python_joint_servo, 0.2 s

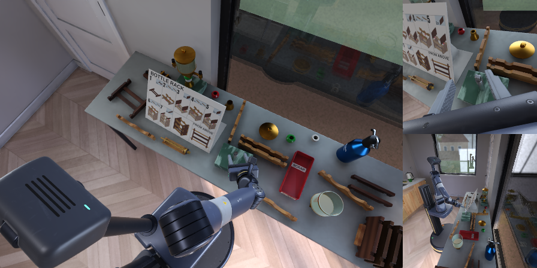R joints 21 11 125 -108 -51 -122, 408 44 1036, 51 60 -62, 76 -65 -1, 57. Torso joints 518. Base. Camera 138 -47 1934, 25 29 -92, 68 -73 -4
arm.servo_j([0.370, 0.190, 2.185, -1.886, -0.899, -2.133])
arm.gripper.move(0.057)
torso.move(0.518)
base.move(0.000, 0.000, 0.000)

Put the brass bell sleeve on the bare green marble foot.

arm.servo_j([0.326, 0.221, 2.168, -1.850, -0.866, -2.138])
